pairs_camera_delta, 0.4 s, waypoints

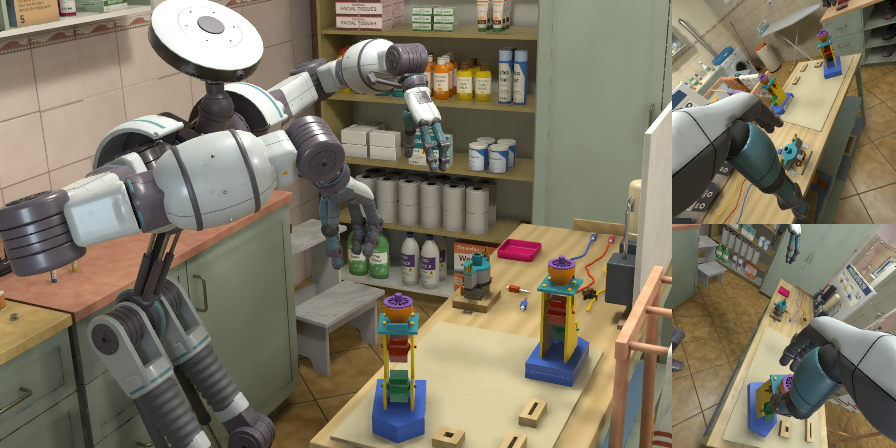R 24 50 1648, 4 94 33, 58 -30 76, 50, tips 21 22 153, 30 93 154, 6 93 154. L 210 -162 2241, 4 95 32, -39 -28 88, 119, tips 22 14 152, 30 -130 154, 6 -130 154. Camera 1784, -4 -94 -33

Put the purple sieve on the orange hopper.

done
